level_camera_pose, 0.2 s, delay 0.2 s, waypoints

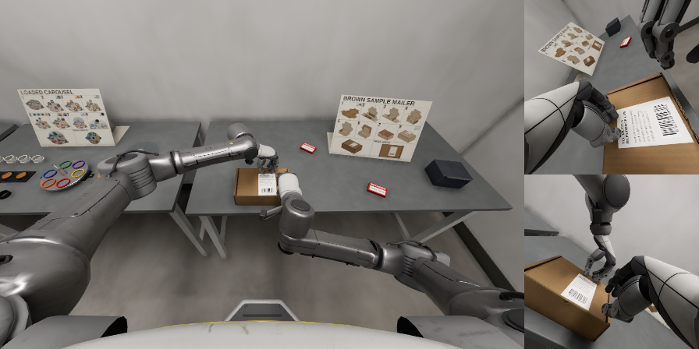R 71 568 405, 0 90 43, 0 -43 90, 21, tips 15 32 134, 25 69 135, 7 69 135, -12 70 132. L 22 623 543, -3 100 -1, -93 -3 -36, 17, tips 16 -34 134, 25 -67 135, 6 -67 135, -11 -67 131. Base. Head 0 50. Camera 722, 0 77 64, 100 0 0
R518642351500590543500457590021t500500500i500500500m500500500r500500500 L505656386497600499407497464017t500500500i500500500m500500500r500500500 B500500500 E500500

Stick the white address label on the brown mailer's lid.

R532636342500590543501457590022t500499500 L505658378498600500407498463018 B500501500
